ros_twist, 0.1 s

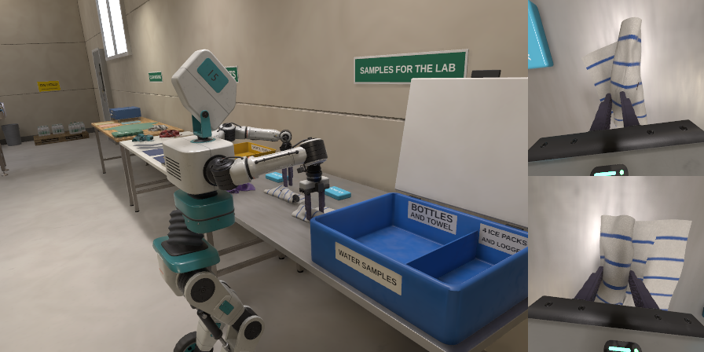R 483 -177 33, 0 0 -100, 100 -3 0, 57. L 592 189 68, -1 0 -100, -100 2 1, 20. Base. Camera -485 -1424 687, 48 83 -28, 85 -52 -7

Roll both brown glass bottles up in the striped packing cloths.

right_twist: {linear: {x: 0.000, y: 0.000, z: 0.000}, angular: {x: 0.00, y: 0.00, z: 0.00}}
right_gripper: {position: 0.047}
left_twist: {linear: {x: 0.058, y: 0.007, z: 0.002}, angular: {x: 0.00, y: 0.00, z: 0.00}}
left_gripper: {position: 0.020}
cmd_vel: {linear: {x: 0.000, y: 0.000}, angular: {z: 0.00}}
